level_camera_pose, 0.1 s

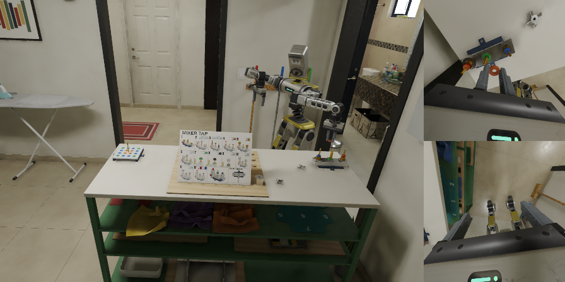R 384 664 2061, 0 100 0, -40 0 92, 110. L 774 737 1565, 1 100 0, -80 0 60, 22. Base. Camera 927, 1 44 90, 100 -3 0
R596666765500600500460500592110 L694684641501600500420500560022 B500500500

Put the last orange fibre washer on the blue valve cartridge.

L684691640500600500426500568016
